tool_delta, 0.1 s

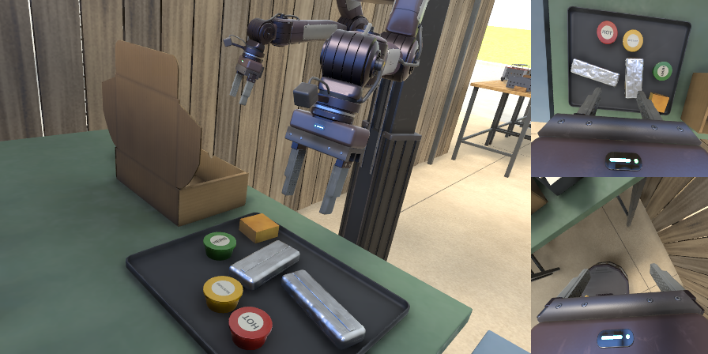R -57 257 1248, -24 97 -8, -32 0 95, 110. L 93 249 538, -15 98 -16, -71 0 70, 64. Base. Camera 408, 4 39 92, 99 -11 0

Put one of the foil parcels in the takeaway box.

R500500500 L502491506505501482500 B500500500
